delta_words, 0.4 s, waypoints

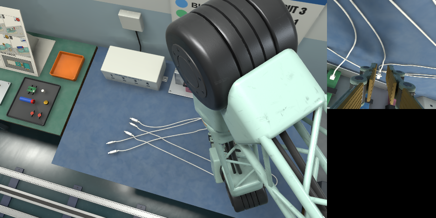R 115 997 259, -8 76 65, -99 1 -14, 23. Base. Camera 1060, -8 94 34, 100 9 0

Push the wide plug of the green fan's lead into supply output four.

R left 2 down 5 away 1 tipnear 1 ccw 1 tipleft 1 B500500500
